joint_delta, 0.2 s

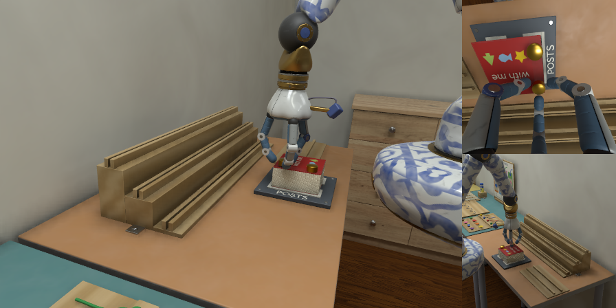R joints 21 26 32 130 -27 30 -24, 407 40 77, 1 0 -100, 57 82 0, 31, tips 0 -24 146, 21 12 147, -20 12 146. Torso joints 499. Base. Camera 277 701 301, 34 -89 -31, -93 -37 5

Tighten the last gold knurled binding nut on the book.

R556517566502436513269501t500500500i500499500m500500500 B500500500
